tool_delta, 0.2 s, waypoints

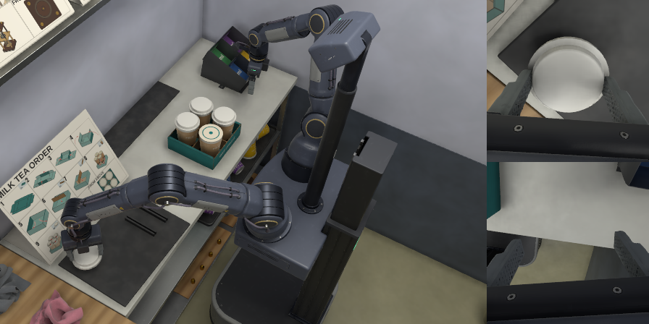R 164 1398 1548, 0 100 0, 23 0 97, 101. L -360 1510 834, 0 100 -1, 96 1 28, 78. Base. Camera 1564, 7 77 63, 100 -9 0

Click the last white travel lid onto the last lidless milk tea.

R500500500500500500500 L519523455500500500490 B500500500
